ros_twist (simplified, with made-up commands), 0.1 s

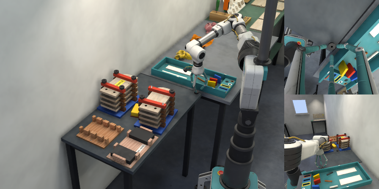R 314 -356 44, -5 -13 -99, -23 -96 14, 41, tips 0 -27 199, 23 13 200, -23 13 199. Base. Camera 226 1748 1437, 18 -80 -57, -98 -22 0

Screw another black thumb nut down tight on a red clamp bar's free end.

twist: {linear: {x: 0.013, y: -0.009, z: -0.041}, angular: {x: -0.07, y: -0.10, z: -0.44}}
gripper: {position: 0.041}
thumb: {thumb_x: 0.000, thumb_y: 0.000, thumb_z: 0.000}
index: {index_x: 0.000, index_y: 0.000, index_z: 0.000}
middle: {middle_x: 0.000, middle_y: 0.000, middle_z: 0.000}
cmd_vel: {linear: {x: 0.000, y: 0.000}, angular: {z: 0.00}}
